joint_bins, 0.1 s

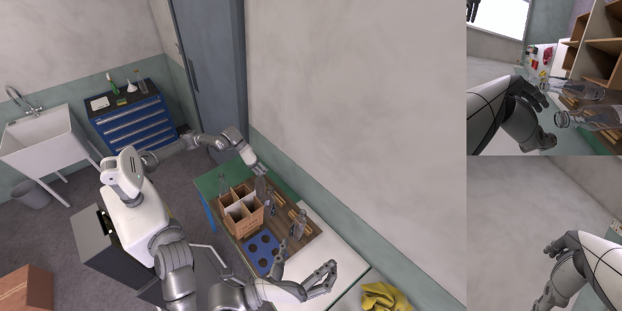R joints -28 60 91 139 -119 63 -72, 341 -521 578, 98 21 1, 20 -94 27, 104, tips 9 -10 133, 25 112 135, 7 113 135, -11 113 131. L joints 65 31 -43 116 70 -70 -36, 605 -81 301, 55 -21 -81, 36 93 0, 49, tips 13 -18 135, 25 -83 135, 6 -84 135, -12 -84 131. Torso joints 742. Base. Camera 126 -576 1135, 38 57 -73, 78 -62 -8

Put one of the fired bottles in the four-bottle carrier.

128 128 128 128 128 128 128 255 128 128 128 128 128 128 128 128 128 128 128 128 125 128 126 128 125 130 127 108 128 127 128 128 128 128 128 128 128 128 128 128 128 128 128 128
